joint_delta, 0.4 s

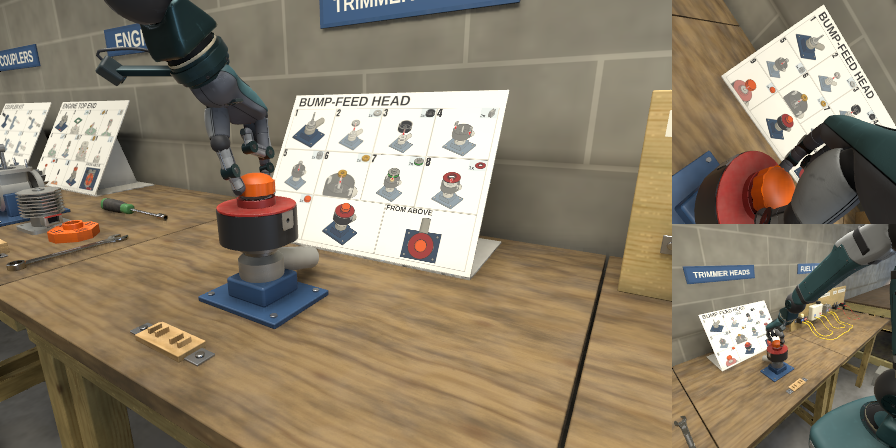R joints -18 5 124 13 -17, 518 150 165, 9 -15 -98, 86 51 0, 27, tips 14 17 124, 15 75 125, 6 45 63. Torso joints 609. Base. Camera 324 -363 263, 50 82 -29, 85 -53 -2

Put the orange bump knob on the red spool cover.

R514502497512658485t502520496i502480495m500500500 B500500500
